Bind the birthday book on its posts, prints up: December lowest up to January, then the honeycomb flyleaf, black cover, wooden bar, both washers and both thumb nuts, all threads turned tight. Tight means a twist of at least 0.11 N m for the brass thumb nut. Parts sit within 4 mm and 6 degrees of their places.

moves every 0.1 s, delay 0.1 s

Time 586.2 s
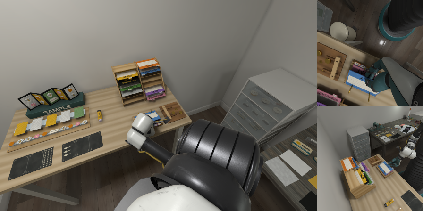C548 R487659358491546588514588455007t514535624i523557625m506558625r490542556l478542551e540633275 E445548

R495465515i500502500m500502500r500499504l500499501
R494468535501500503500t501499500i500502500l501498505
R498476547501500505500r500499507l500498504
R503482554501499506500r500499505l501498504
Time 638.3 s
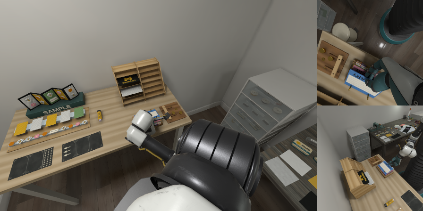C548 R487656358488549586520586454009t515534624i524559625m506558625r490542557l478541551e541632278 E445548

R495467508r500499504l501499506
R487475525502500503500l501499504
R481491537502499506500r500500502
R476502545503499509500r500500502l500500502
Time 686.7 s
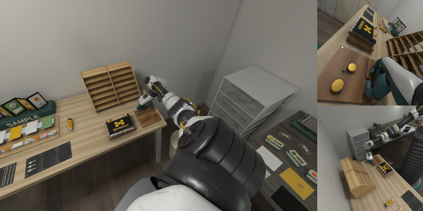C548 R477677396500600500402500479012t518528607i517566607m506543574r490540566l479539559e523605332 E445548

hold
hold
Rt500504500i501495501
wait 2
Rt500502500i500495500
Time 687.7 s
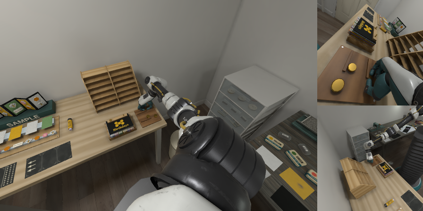C548 R477676397500600500402500479003t518532607i518558608m506543574r490540566l479539559e522604332 E445548

Rt500503498m500500497r500500497l501500497
Rm500500497
Ri501496499m500500497r500500497l501500497
Rt500503498m500500497r500500497
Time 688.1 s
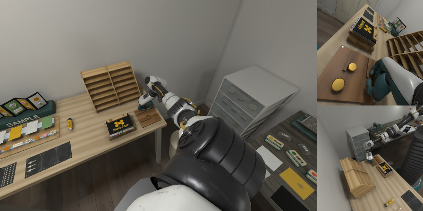C548 R477677397501600500402501479003t518533606i518558608m506543571r490540563l479539557e522604332 E445548

Rm500500497l500500498
Rm500500497r500500497l500500498
R500497498
R500496498m500500497r500501498l500501498
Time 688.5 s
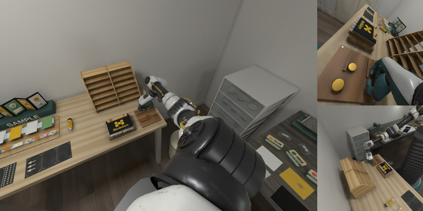C548 R477676397500600500402500479003t518533607i519558608m506544567r490540560l479539554e522604332 E445548

R500491498
R499484497
R497472496500499501500m500501499r499501499l500501499
R493458493500498501500
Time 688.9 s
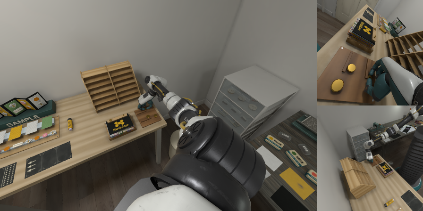C548 R476673396501600500402501479003t518533606i519559608m507544565r490541559l479540553e527605332 E445548

R485454488500496501500
R474462479500493500500
R465476473500491500500
R459487470500491500500
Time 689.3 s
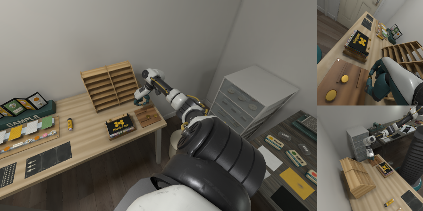C548 R469658391500600500404500472003t518533606i519559608m506545564r490542558l478541552e529605331 E445548

R459493471500491500500
R461497472499491500500
R464498473499491500500
R465498474500491500500
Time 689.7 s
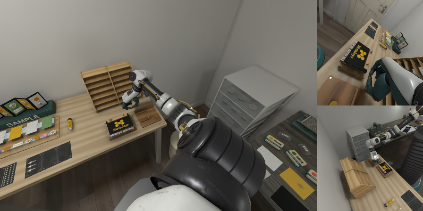C548 R454656380500600500408500460003t518533606i519559608m506545564r490542558l478541552e519610327 E445548

R473498480500493500500
R486498489
hold
hold
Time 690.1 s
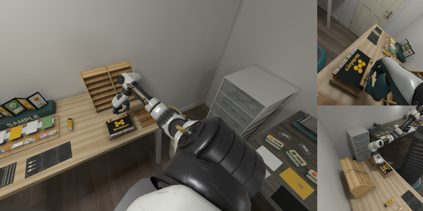C548 R445656374500600500412500453003t518533606i519559608m506545564r490542558l478541552e512612325 E445548

hold
hold
R500499498
R501501498t501502499i501495497r500501499
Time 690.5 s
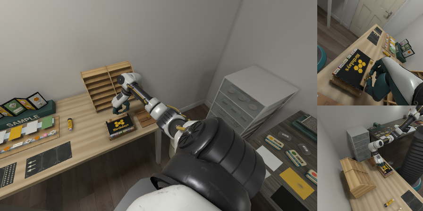C548 R445656374500600500411500453003t518533606i519559608m506545564r490542558l478541552e512612325 E445548

R501503498
R502504498
R501505498
R501505498
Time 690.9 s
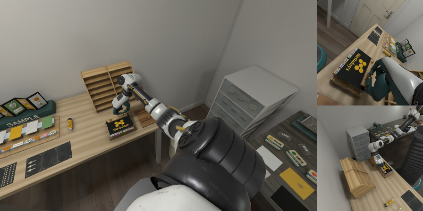C548 R445658374500600499411500453003t518533607i519558608m506545564r490542557l478541552e512612324 E445548

R500504498
R500504499501500500500
R500504499
R501504498
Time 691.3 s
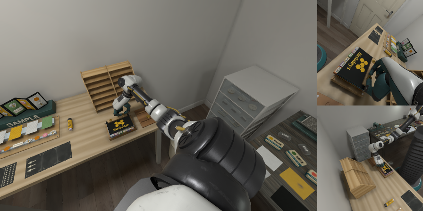C548 R445660374500600500411500454003t518533607i519558608m506545564r490542557l478541552e512613324 E445548

R501504498
R500505498
R500504499
hold
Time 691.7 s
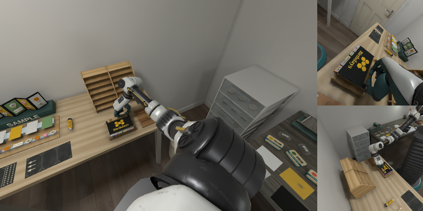C548 R445663374500600500411500454003t519533607i519558608m506545564r490542557l478541552e511613323 E445548

hold
hold
hold
Ri500496499
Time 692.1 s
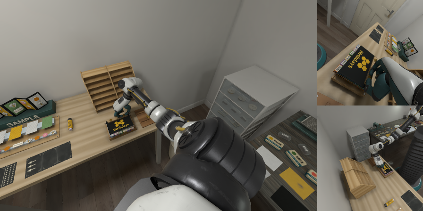C548 R445663374500600500411500454003t519533607i519558607m506545564r490542557l478541552e511613323 E445548

Rt500501500i500499500
Rt500499500i500501500
Rt500496500i500504500
Rt500494500i500506500
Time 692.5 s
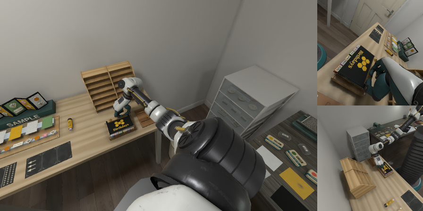C548 R445663374500600500411500454005t519532607i519559608m506545564r490542557l478541552e511613323 E445548

Rt499496500i499508500m500499505r500499504l501498502
Rm500500506l500498505
Ri499503500m500500506l500499505
Rm500500505r500500502l500500503
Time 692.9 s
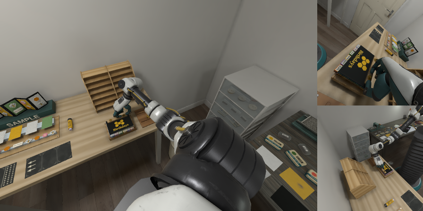C548 R445663374500600500411500454012t518528607i518566608m506544570r490541561l478539556e511613323 E445548

Rm500499504r500500502l501500502
R500496498r500500502l501500502
R500491498r500500502
R501484499m500500501r500500502l500500502
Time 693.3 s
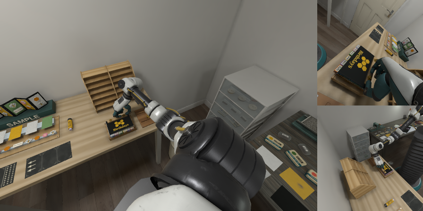C548 R445661374500600500411500454012t518528607i518566608m506543574r490541564l479539559e512613323 E445548

R501476499
R501471499
R500478498r500499501
hold
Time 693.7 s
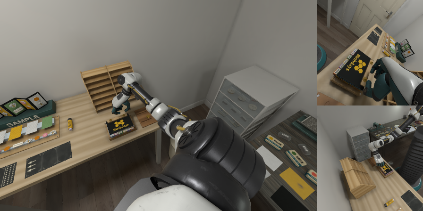C548 R446653374500600501411500454012t518528607i518566608m506543574r490541565l478539560e514612325 E445548

Rr500499501
hold
R500498499
Rt500500501i499501502
Rt500494509i498509511
Rt501479517i497523517
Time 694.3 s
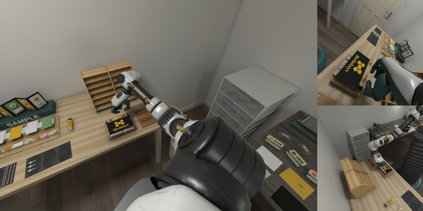C548 R445653374500600500411500454013t518527607i517567609m506543574r490540566l478539560e513612325 E445548

Rt500469516i498531514
Rt498468507i500525505
Rt497481500i501515498
Rt498490498
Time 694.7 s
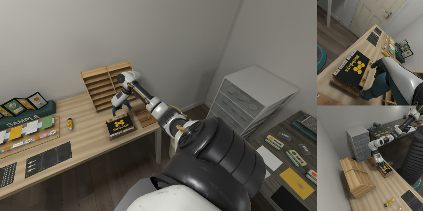C548 R445653374500600500411500454065t516491624i515600625m506543574r490540566l478539560e513612325 E445548

Rt499496499
hold
R502498499t500503501i500498500
R516498501500496500500t500512501i500489500
R535498505500491500500
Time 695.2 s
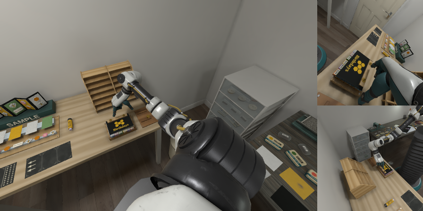C548 R447653374500600500412500452063t516492624i515596627m506543574r490540566l478539560e515611326 E445548

R549498508500488500500t500513500
R552498508500487500500t499511500i499492499
R552499507500487500500t499513500i499488500
R552501507500487500500t500513500i500488500
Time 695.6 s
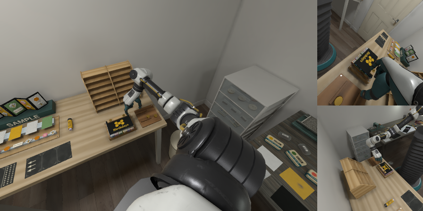C548 R467653377500600500422500438040t515508624i515583625m506543574r490540566l478539560e529606330 E445548

R551506507499487500500t500511500i500488500
R551513508499487500500t500510500i500495500
R545519506500488500500t500507500i500495500
R536522505500491500500t500501500i501495500m500500499l501500499
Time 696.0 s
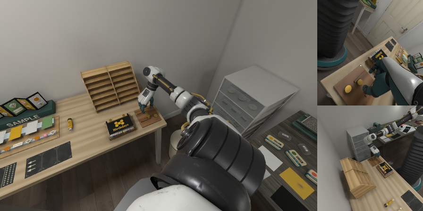C548 R486658381499600500433499425022t515521624i515573625m507543574r490540566l478539560e537601332 E445548

R525525503500493499500t501500500i500497500m500501500l501500500
R516526501500496499500t500502499i500497499
R507519499t500502500i500501500m500500501
R502508499501499500500i500501500
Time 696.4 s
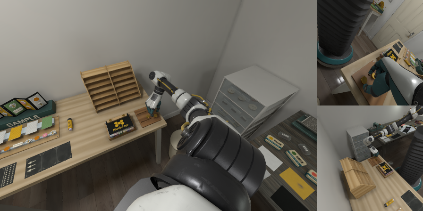C548 R494668382500600499438499421019t515522624i515570625m507544574r490540566l479539560e534603332 E445548

hold
hold
hold
R500503498500500499500
R500507498
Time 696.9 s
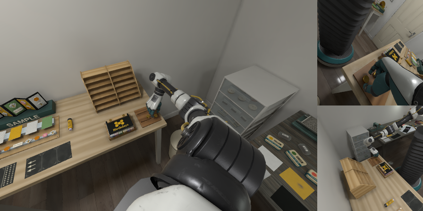C548 R494669382499600500439500421020t515522624i515571625m507543575r490540566l479539560e533603332 E445548

R500508498
R500505499
hold
hold
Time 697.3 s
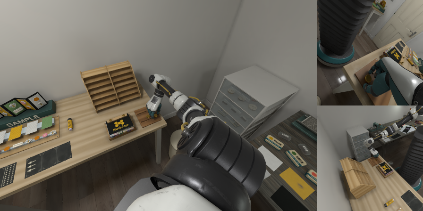C548 R494672382500600500439500421020t515522624i515571625m507543575r490540566l479539560e531604332 E445548

hold
Rt500505500i500496500
hold
Rt500505500
Rt500506500i500495500
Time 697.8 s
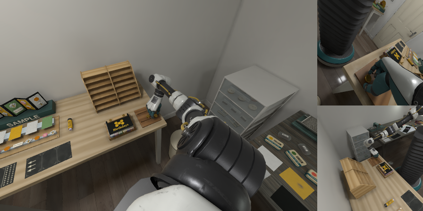C548 R494672382500600500439500421016t515524625i515569625m507543575r490540566l479539560e531604332 E445548

Ri500495500
Rt500507499i500495500
Rt499507499i500495500
Rt500504499i500497499
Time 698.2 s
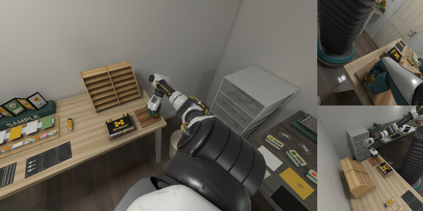C548 R494672382500600500439500421011t515528625i515565626m507543575r490540566l479539560e531604332 E445548

Rt501508498i501492498m500500498r500500499l500500499
Rt502514496i502487496m500500497r500500497l500500497
Rt502516495i503486495m500500497l501500497
Ri502485495m500500497r500500497
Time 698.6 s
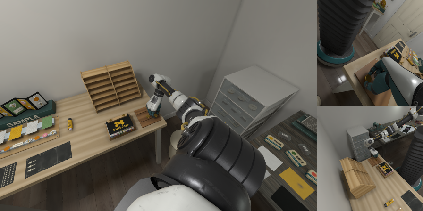C548 R494672382500600500439500421009t515530624i515564625m507543572r490540564l479539558e531604332 E445548

Rt501514496m500500497r500500497l501501497
Rm500500497
R500499498i502486496m500500497r500500497l500500498
R500498498m500500497r500501497l500500498
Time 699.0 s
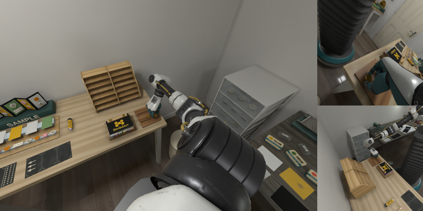C548 R494672382500600500439500421008t515530624i515563625m507544569r490540561l479540555e531604332 E445548

R500493498
R499485498t502514496m500500497r500501497l500501498
R495471497
R488457495
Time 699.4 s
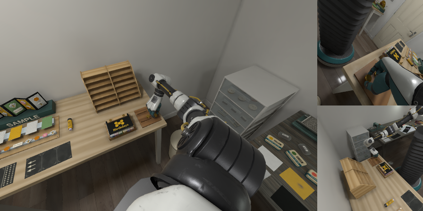C548 R493669382500600500439500421008t515530624i515563625m507544565r490541558l479540552e535603332 E445548

R479455492500499500500m500501498r500501499l500501499
R469465490500498500500
R459478488500497500500
R449485486500496500500r499502499
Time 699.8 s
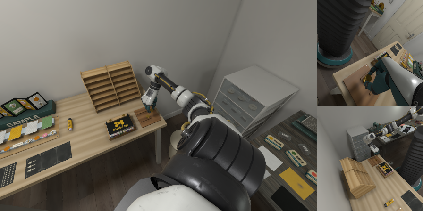C548 R484654379500600500440500420009t515530624i515563625m507545563r490542556l478541551e533602333 E445548

R446490485500496500500
R446493485500496500500
R450496486500496500500
R454497487500496500500
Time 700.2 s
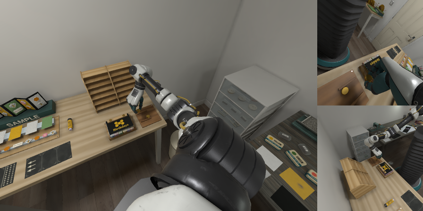C548 R464651374500600500445500417009t515530624i515563625m507545563r490543556l478541551e514607330 E445548

R456498487500497500500
R457498487500497500500
R457498487501497500500
R459497487501497500500
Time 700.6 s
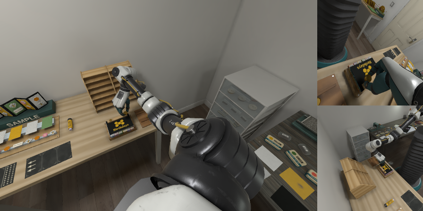C548 R446651370501600500449500414009t515530624i515563625m507545563r490543556l478541551e497605327 E445548

R460498488501497500500
R461498488500497500500
R470498490500497500500
R484497494
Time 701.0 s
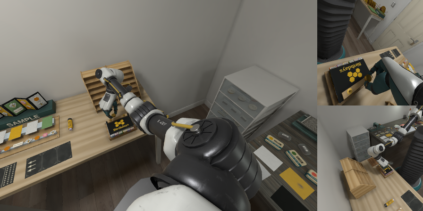C548 R431651365501600500452500412009t515530624i515563625m507545563r490543556l478541551e482599324 E445548

hold
hold
hold
hold
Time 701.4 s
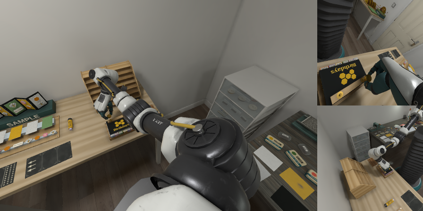C548 R428651365501600500453500412009t515530624i515563625m507545563r490543556l478541551e481598324 E445548

hold
R500501498
R501503498
R501504498
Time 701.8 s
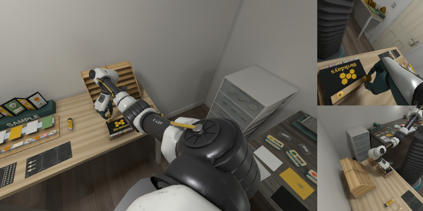C548 R428652365501600500453500412009t515530624i515563625m507545563r490543556l478541551e481598324 E445548

R501503498
R500503497
R500504497
R500504498
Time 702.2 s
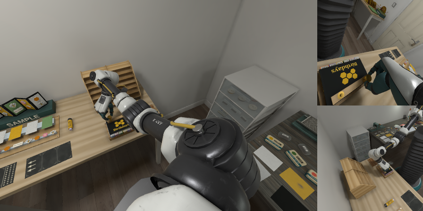C548 R428654364501600500453500412009t515530624i515563625m507545563r490543556l478541551e481598323 E445548

R501504499
R501503499
R501504498
R500503498
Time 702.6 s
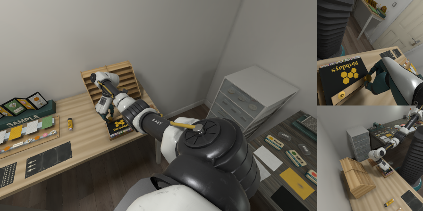C548 R428656365501600500453500412009t515530624i515563625m507545563r490543556l478541551e480598324 E445548

R500503498
hold
R501499498
R501499498
hold
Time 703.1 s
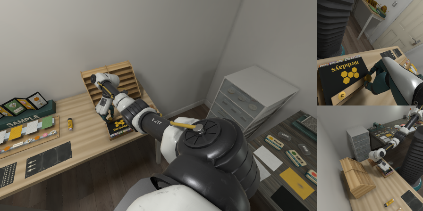C548 R428658365501600500453500412009t515530624i515563625m507545563r490543556l478541551e480597324 E445548

hold
R501499499501508500500t502517495i503482494
R501499499501517500500t502518495
R501499499501530500500i503482494
R501499498500539500500
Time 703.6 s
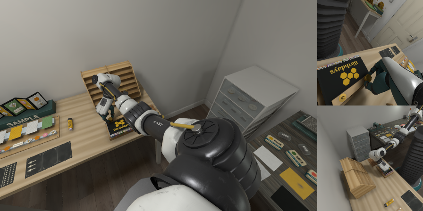C548 R428658365501600501441501419008t515530624i515563625m507545563r490543556l478541551e487605322 E445548

R501499498500546500500i503481493
R501499498500553500500
R501499498500558500500
R501499498500560501500
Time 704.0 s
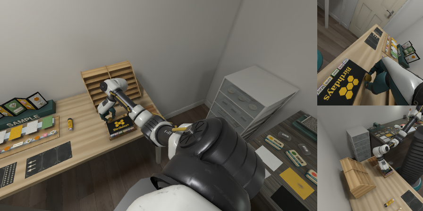C548 R428658365501600500404501471008t515530624i515563625m507545563r490543556l478541551e502619313 E445548

R501499498501561501500
R500499498501562500500
R500499498500561500500
R500499498500561500500
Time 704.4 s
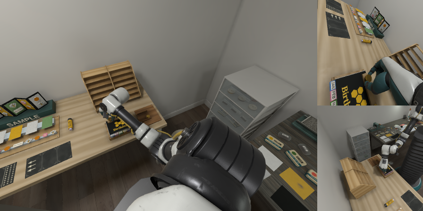C548 R428658365500600499413501550008t514530624i515563625m507545563r490543556l478541551e502628297 E445548

R501499498501562500500
R500499498501561499500t504518494i503482494
R500499498500561499500
R500499498500562499500
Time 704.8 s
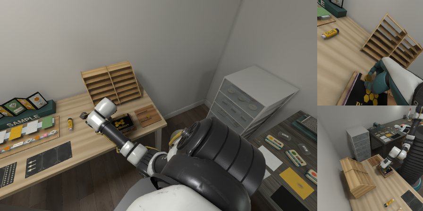C548 R428658365499600499477501597008t515530624i515563625m507545563r490543556l478541551e489626287 E445548

R499499498500562499500
R499499498500561499500
R499499498500559499500
R499498498500555499500
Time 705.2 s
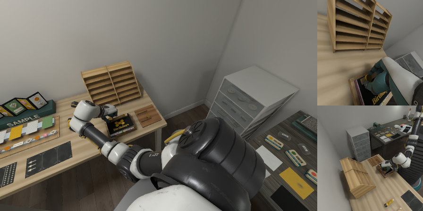C548 R428658365499600499556501583008t515530624i515563625m507545563r490543556l478541551e473615292 E445548

R499498498500550499500
R500498498500535499500
hold
hold
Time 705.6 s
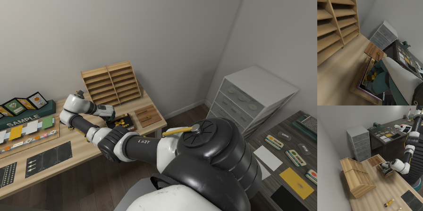C548 R428658365500600500592500539008t515530624i515563625m507545563r490543556l478541551e464602300 E445548

hold
R500499499500497501500t503515496i502484495
R500499499500491500500t501506498i501493498
R500499498500478500500t500499500i500501500
